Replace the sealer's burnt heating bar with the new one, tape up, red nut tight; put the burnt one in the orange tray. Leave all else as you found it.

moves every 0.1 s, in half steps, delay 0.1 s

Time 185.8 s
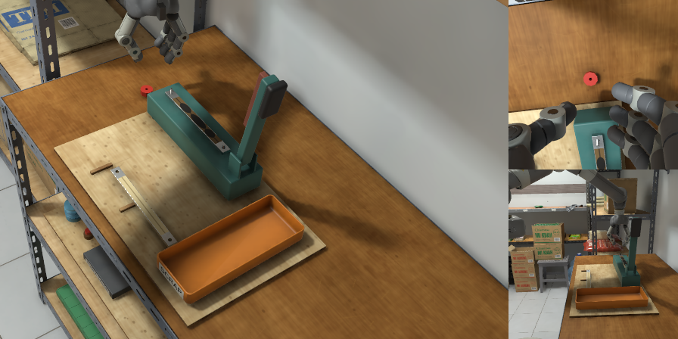C546 R469739563500600500589500546040t500467676i530531678m500531678r470530678e410621501

Rt500491503i500514504m500509502r500514504
Rt500472506i500543503m500528505r500543503
Rt500453503i500568495m500547502r500567495
Rt500449497i500569483m500549497r500569482
Rt500463495i500547481m500534495r500547481
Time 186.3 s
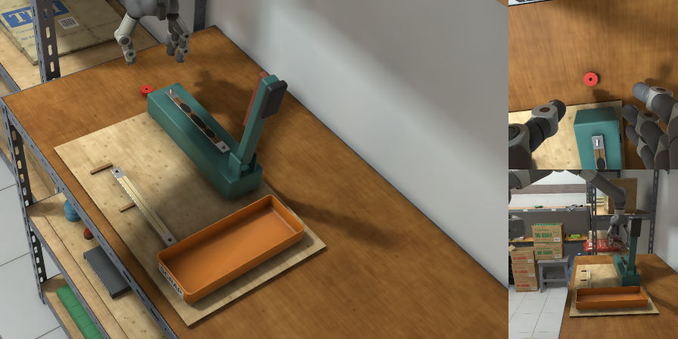C546 R469739563500600500589500546106t500436682i530583680m500565683r470582680e410621501

Rt500480495i500521488m500517496
Rt500491497i500515488r500513491
Ri500511491r500510493
R501500497500502500500t500501499m500497500r500508493
R503500484500510500500t500511499m500489499
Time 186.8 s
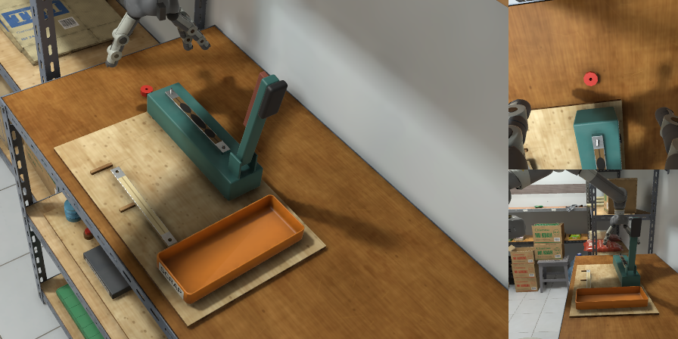C546 R469739563500600500589500546152t500408676i530622659m500590678r470622659e410621501

R503500467500520500500r500502498
R505498449500532500500t500510499m500490499
R508498435500540500500t500508500m500489500
R508500429500544500500t500507500m500488500e484476491
R511500424498546501500t500507500m500488500e481478490
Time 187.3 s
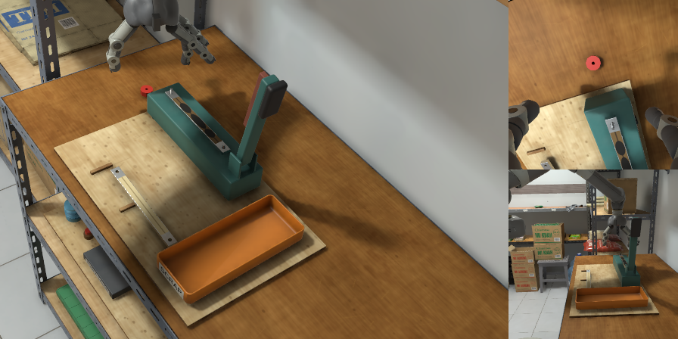C546 R471739550500600501598500519127t500423676i530624657m500573678r470625657e406614498

R509500424498546501500t500507500m500488500
R511498424500548500500t500507499m500488500
R510500422500548500500t500507499m500488500
R508500423498546501500t500508500m500488500
R509500424498548501500t500509500m500488496
